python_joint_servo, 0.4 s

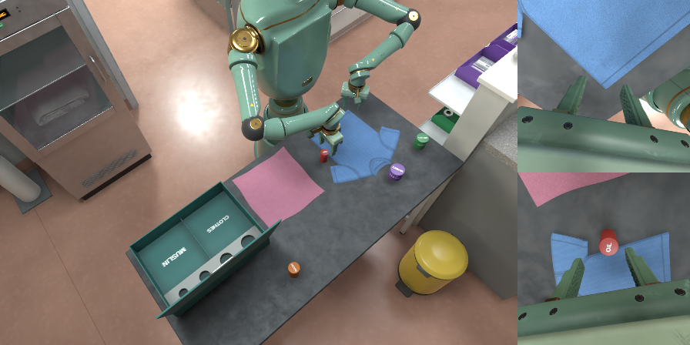R joints 71 35 -86 105 101 -104 19, 423 -136 108, 1 -1 -100, -99 11 -1, 62. L joints 77 34 -106 121 90 -91 64, 321 116 76, 0 0 -100, -83 -56 0, 52. Torso joints 395. Base. Camera 981 -820 1398, -43 26 -86, 62 78 -8
right.servo_j([1.238, 0.606, -1.504, 1.835, 1.757, -1.812, 0.335])
right.gripper.move(0.062)
left.servo_j([1.341, 0.598, -1.851, 2.120, 1.572, -1.590, 1.111])
left.gripper.move(0.052)
torso.move(0.395)
base.move(0.000, 0.000, 0.000)

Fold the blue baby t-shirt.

right.servo_j([1.176, 0.606, -1.516, 1.832, 1.675, -1.768, 0.297])
left.servo_j([1.321, 0.625, -1.865, 2.133, 1.528, -1.577, 0.840])
left.gripper.move(0.040)
